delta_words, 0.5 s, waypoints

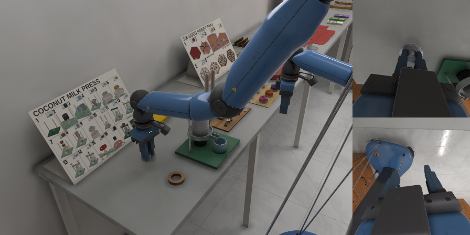R 405 661 1089, 0 100 0, 41 0 91, 61. L -144 719 895, 0 100 0, 64 0 77, 21. Base. Camera 788, -3 54 84, 100 6 0

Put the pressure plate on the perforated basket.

R right 0 L right 120 up 113 away 99 tipaway 1 cw 2 tipleft 1 close 11
